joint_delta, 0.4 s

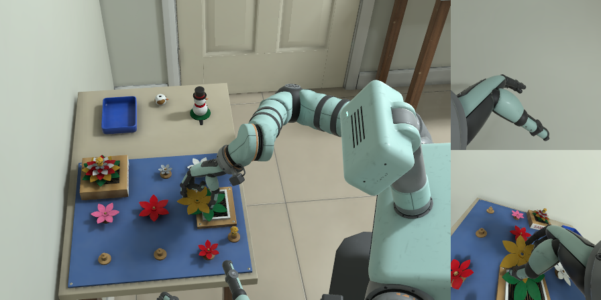R joints 81 46 -43 123 86 -120 134, 546 -43 874, 7 34 -94, 99 -16 2, 32, tips 13 8 104, 13 69 105, 5 37 59. L joints 41 74 60 136 -147 96 -91, 410 364 1248, 77 -62 14, -59 -78 -18, 81, tips 13 10 103, 18 -89 104, 3 -90 105. Torso joints 97. Camera 280 731 1917, 17 -66 -73, -96 -26 1

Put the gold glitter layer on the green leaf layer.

R478557517546534501496486t500503500i500497500m500500500 L500500500500499500500500m500500500
